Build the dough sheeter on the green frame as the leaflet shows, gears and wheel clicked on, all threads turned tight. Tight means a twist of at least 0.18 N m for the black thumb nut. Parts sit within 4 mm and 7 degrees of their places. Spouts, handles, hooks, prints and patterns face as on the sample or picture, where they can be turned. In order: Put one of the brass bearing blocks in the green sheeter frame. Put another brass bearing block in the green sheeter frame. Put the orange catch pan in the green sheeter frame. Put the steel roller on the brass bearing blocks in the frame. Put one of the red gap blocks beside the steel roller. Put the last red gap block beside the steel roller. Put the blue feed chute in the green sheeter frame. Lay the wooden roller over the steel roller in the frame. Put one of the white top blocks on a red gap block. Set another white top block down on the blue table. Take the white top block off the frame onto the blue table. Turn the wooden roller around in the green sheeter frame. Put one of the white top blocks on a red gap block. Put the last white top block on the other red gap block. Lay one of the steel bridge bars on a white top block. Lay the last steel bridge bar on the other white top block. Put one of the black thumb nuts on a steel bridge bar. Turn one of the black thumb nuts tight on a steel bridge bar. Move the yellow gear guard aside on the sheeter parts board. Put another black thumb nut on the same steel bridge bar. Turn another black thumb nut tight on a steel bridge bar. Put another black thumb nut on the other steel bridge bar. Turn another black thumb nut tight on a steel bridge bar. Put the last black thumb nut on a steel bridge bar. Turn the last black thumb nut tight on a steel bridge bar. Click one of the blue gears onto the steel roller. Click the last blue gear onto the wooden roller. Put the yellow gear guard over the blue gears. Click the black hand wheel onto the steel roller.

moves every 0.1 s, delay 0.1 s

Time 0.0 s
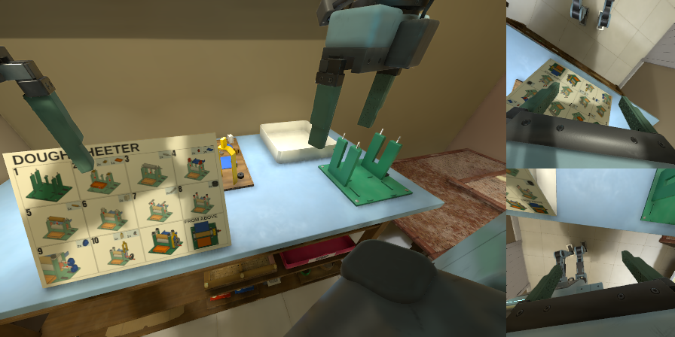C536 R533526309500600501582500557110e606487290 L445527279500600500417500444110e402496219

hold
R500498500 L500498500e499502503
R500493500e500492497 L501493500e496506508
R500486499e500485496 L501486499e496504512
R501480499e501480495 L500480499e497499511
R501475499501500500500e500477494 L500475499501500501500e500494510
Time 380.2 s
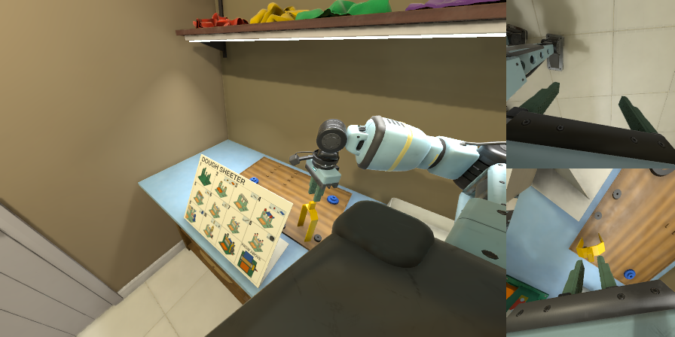C536 R551602352500600500484500599025e619550316 L436760181501600500417501444110e445630166

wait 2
R501508500
R501516500
R501521500
R501521500
R500516500
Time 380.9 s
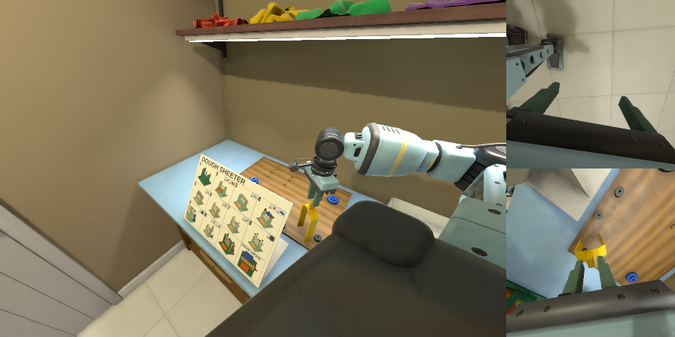C536 R551609352500600500484500599025e619550316 L436760181501600500417501444110e445630166

R500510500
R500505500
hold
hold
R500500500500500501475
hold
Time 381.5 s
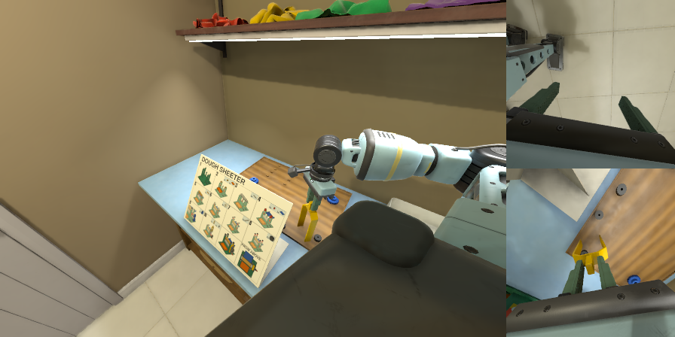C536 R551613352500600500484500599025e619551316 L436760181501600500417501444110e445630166

hold
hold
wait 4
R499500500
hold
hold
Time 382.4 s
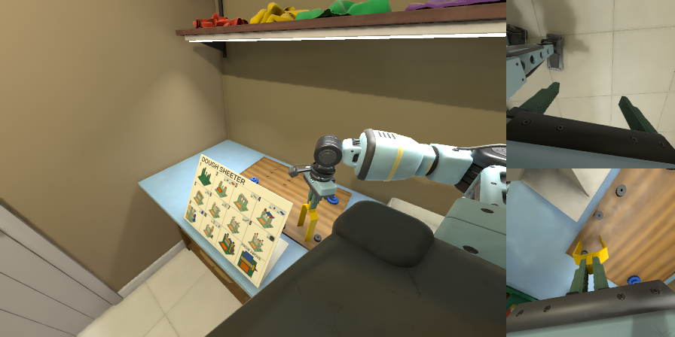C536 R551613352499600500484500599010e619551316 L436760181501600500417501444110e445630166

hold
R500491501
R501482504
R503478514
R504479526500500499500
R506486539
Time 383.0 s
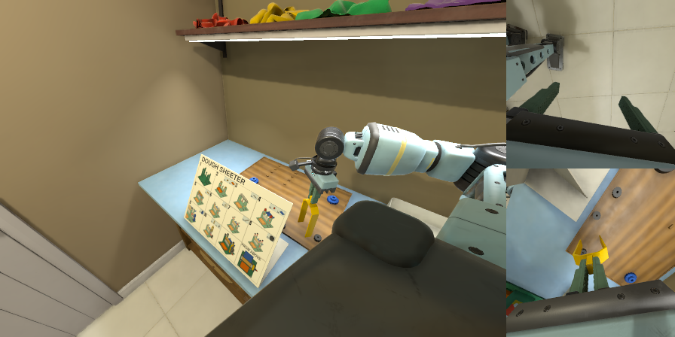C536 R552606355499600500484500599010e619550316 L436760181501600500417501444110e445630167

R508494549
R509501554500499500500
R509505554
R509509550e478502519
R508511545501500499500
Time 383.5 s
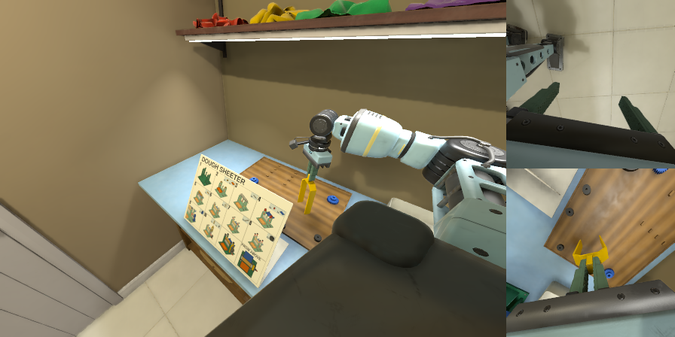C536 R556603380500600499483501598010e609553325 L436760181501600500417501444110e445630166

R506512532
R504514518
R502510508
R501506502
R500503500
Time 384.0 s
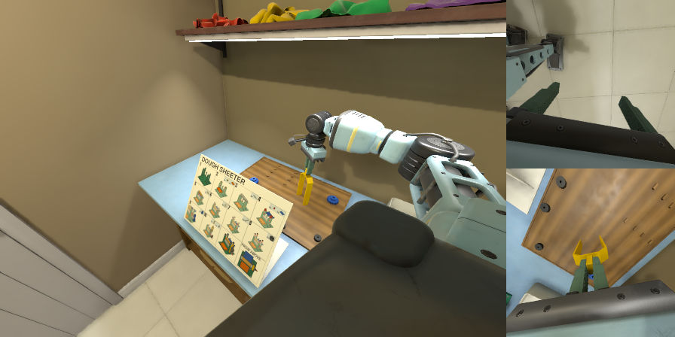C536 R559609395500600499483501598010e601554331 L436760181501600500417501444110e444630167

R500502500
hold
hold
hold
R500501500
R500503500
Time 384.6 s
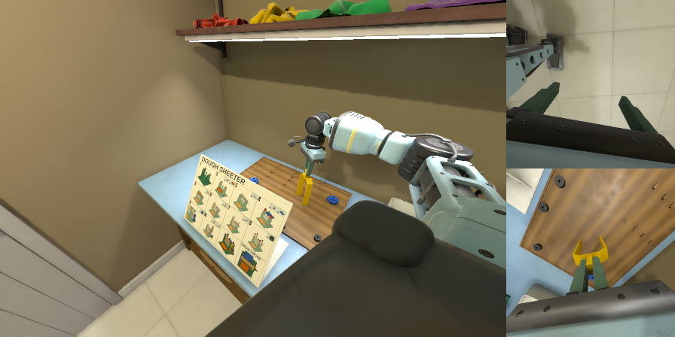C536 R559610395500600500483501598010e601554332 L436760181501600500417501444110e444630167

R500504500
R500505499
R500505499
R501504500
R500505500501501501500
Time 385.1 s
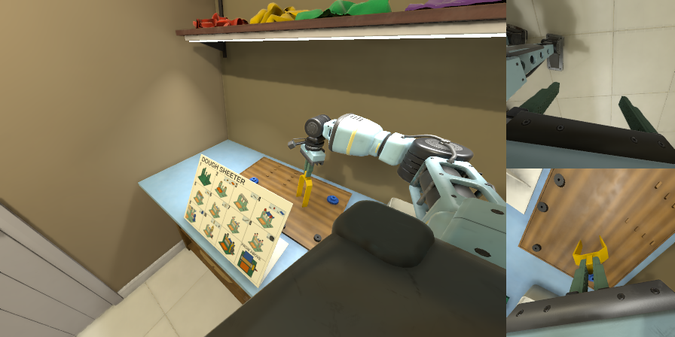C536 R559612395500600500483500598010e601555332 L436760181501600500417501444110e444630167

R500500500500500500500
hold
hold
hold
hold
hold
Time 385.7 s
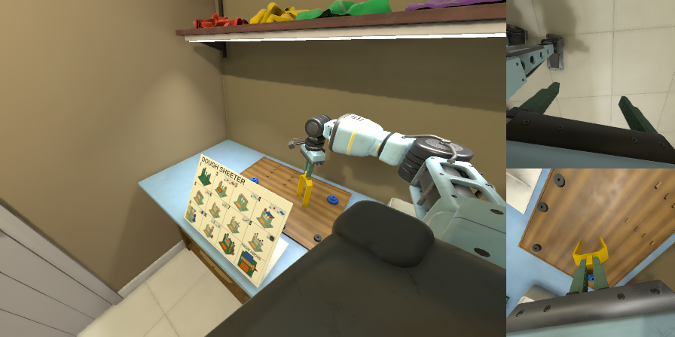C536 R559612395500600500483500598010e601555331 L436760181501600500417501444110e445630167

R500500501500501500515
hold
hold
hold
hold
hold
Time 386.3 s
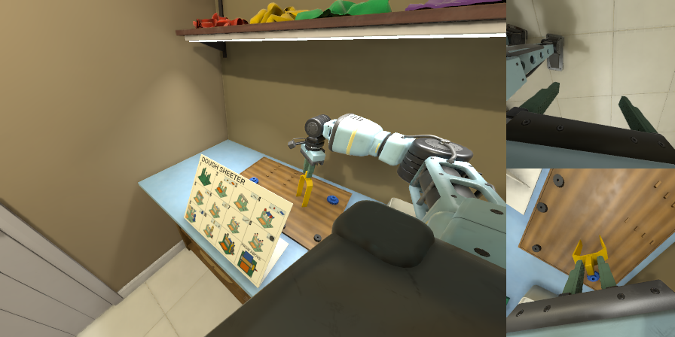C536 R559612395500600500483500599025e601555331 L436760181501600500417501444110e444630167

R500497500
R500490500
R498482499
R495476498500499500500
R489480495500498500500
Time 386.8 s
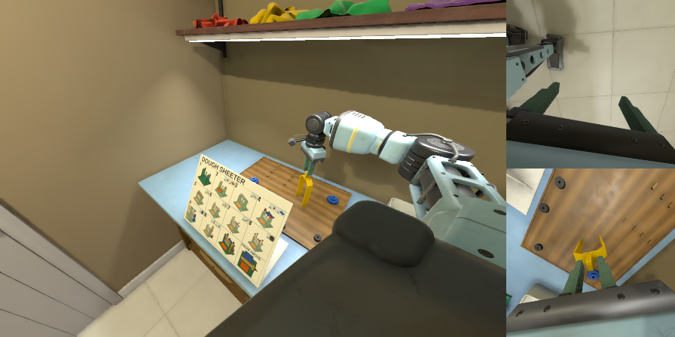C536 R558608395500600500484500599025e601554331 L436760181501600500417501444110e444630167

R479493491500497500500
R471508487500497500514
R465520485500497500500
R463528484500496500500
R464532484500496501500
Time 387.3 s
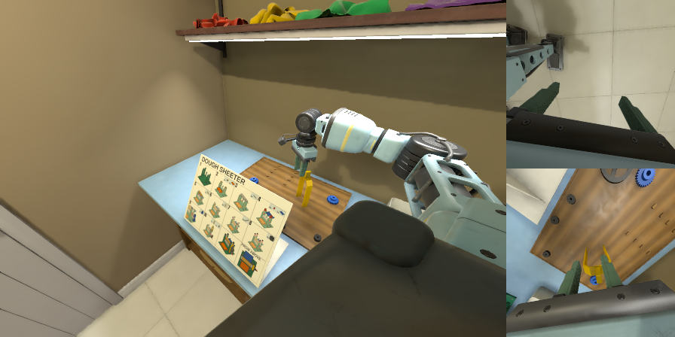C536 R546607390500600500479500598039e598555333 L436760181501600500417501444110e444630167

R465533484500496501500e485509507
R466534485500496500500e483509508
R467534486500496500500
R468537485500496500500
R471534487500496501500
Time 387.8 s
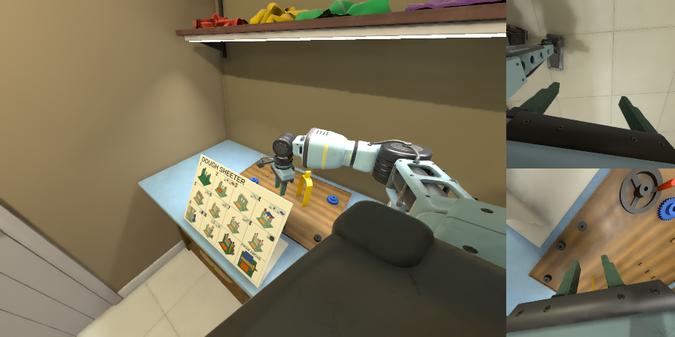C536 R527626381500600500471500596039e589561338 L437760180501600500417501444110e445630166

R477533490500497501500
R484527493500497501500
R491520496
R497513498
R500507500
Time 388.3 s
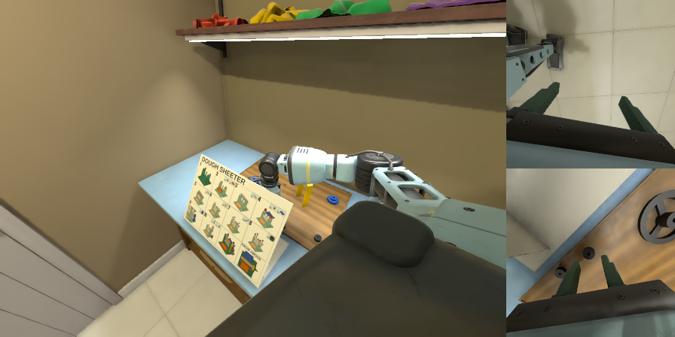C536 R515642376499600500466500594039e581568339 L436760181501600500417501444110e445630166

R500504500
R500502500
R500501500
hold
hold
R500506499500499499500
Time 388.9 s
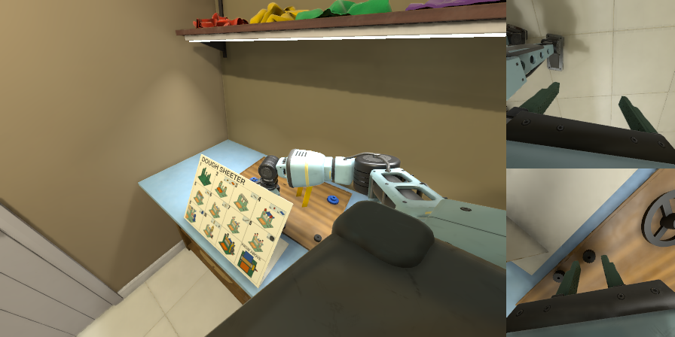C536 R515644376499600500466500594039e580569339 L436760181501600500417501444110e445630166

R500512498
R500516498
R501515499
R501512500
R500508501
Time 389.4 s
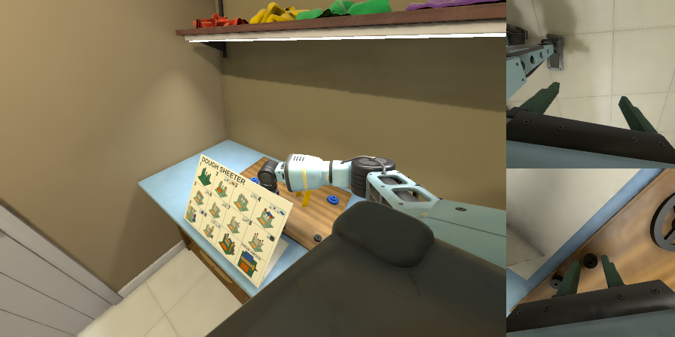C536 R516650376500600500465500594039e579572339 L436760181501600500417501444110e445630166

hold
hold
R500500500500500500480
hold
hold
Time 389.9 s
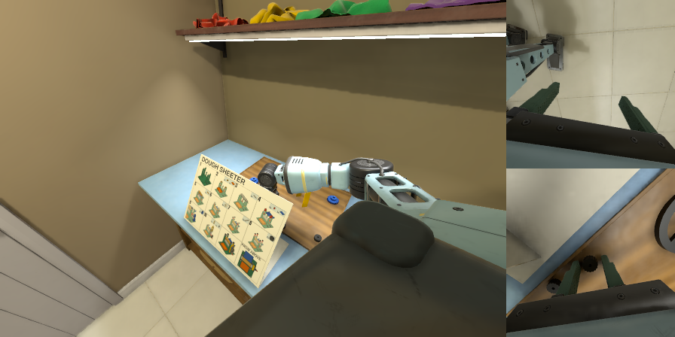C536 R516652376500600500465500594034e578573339 L436760181501600500417501444110e445630166

hold
hold
R500500500500500500492
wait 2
R500493500500499500500
R502485499500497500500
R508474498500492500500e512484500
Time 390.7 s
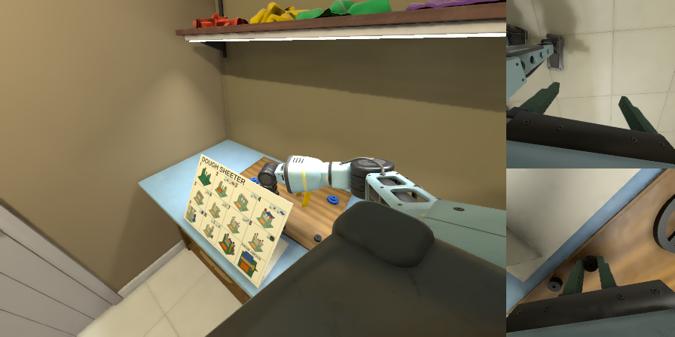C536 R516650376500600500464500593025e579573339 L436760181501600500417501444110e445630166

R515466498500488500500
R520461497500485500500
R525462495500483500500
R527461495499483500500
R527461495499483499500
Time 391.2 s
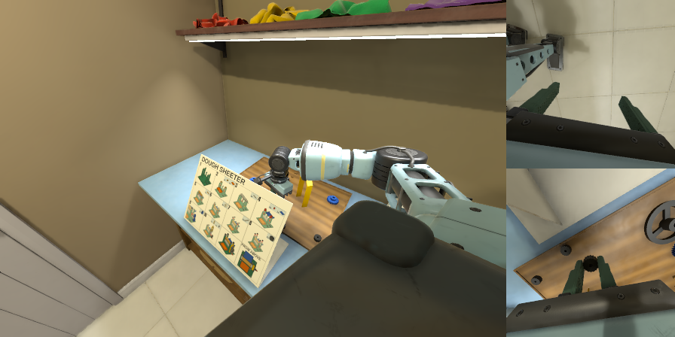C536 R526631374500600501441499581025e590563337 L436760181501600500417501444110e444630167

R527462495500483499500
R527462496500483500500
R528463496499483500500
R528463495499483500500
R526465495500484500500
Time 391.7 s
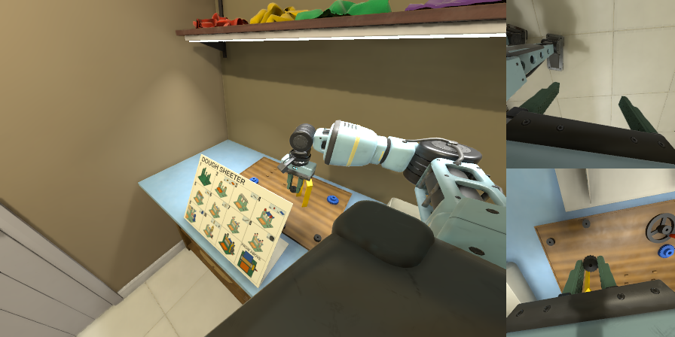C536 R541610371500600500418500557025e604555330 L436760181501600500417501444110e444630167

R523469496500486500500
R516477497499490500500
R510486499500494500500
R505494500500497499500
hold
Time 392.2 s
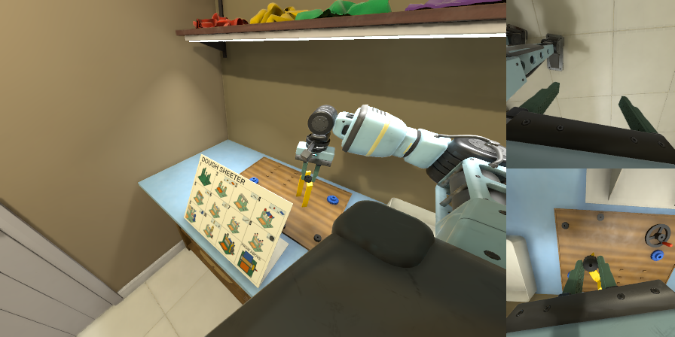C536 R551597369500600501408500540025e612551323 L436760181501600500417501444110e445630167

hold
hold
hold
B501501495
B502503487
B502505477
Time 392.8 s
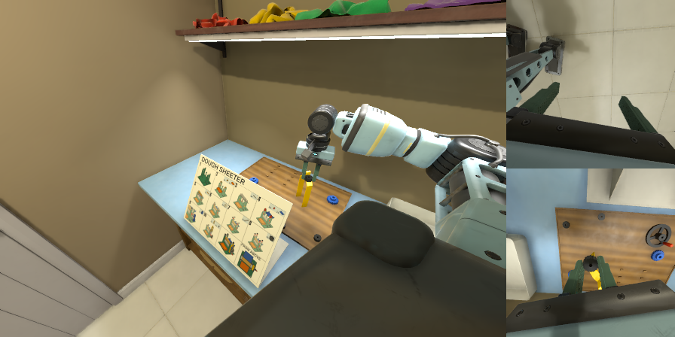C536 R550597369500600500408500539025e611551324 L436760181501600500417501444110e444630167

B503506468
B505508459
R500500500 B506510451
B507511444
B508512438
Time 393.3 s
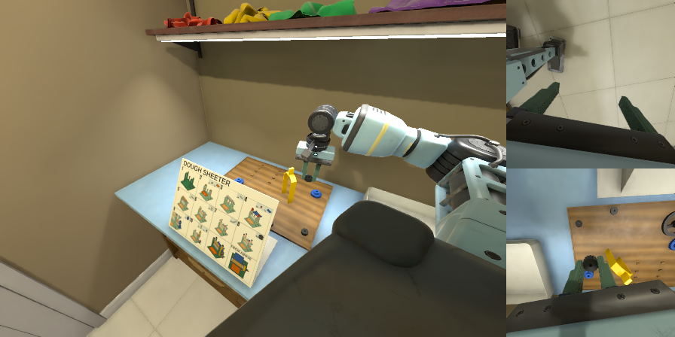C536 R550597370500600500408500539025e611551323 L436760181501600500417501444110e444630166

B509513432
B509514427
B509515424
B510516422
B510516420
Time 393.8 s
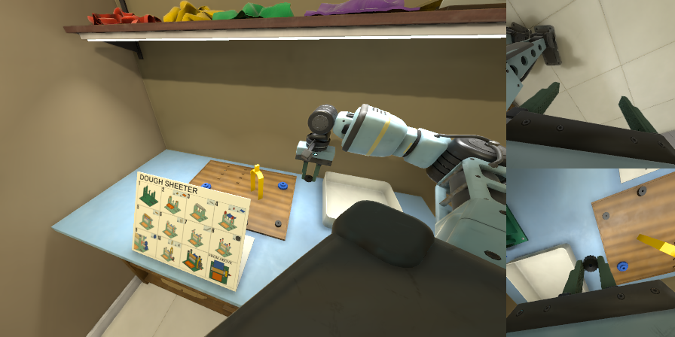C536 R550597369500600500408500539025e611551323 L436760181501600500417501444110e444630166

B510515419
B510515420
B510515423
B509515427
B509514431
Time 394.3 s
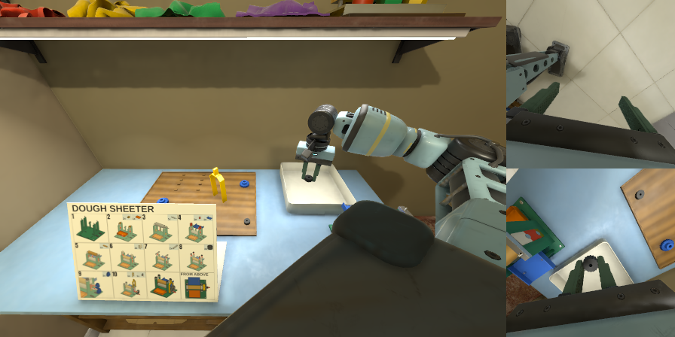C536 R550597370500600500408500539025e611551324 L436760181501600500417501444110e444630167

B508512435
B507511441
B506510449
B505509457
B504507465
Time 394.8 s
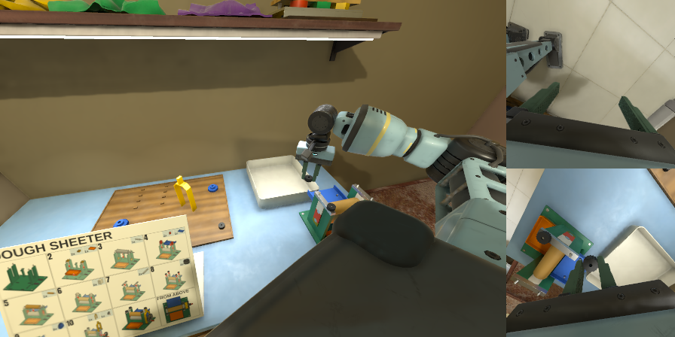C536 R550597369500600500408500539025e611551323 L436760181501600500417501444110e444630167

B503505474
B502503483
B501502492
hold
hold
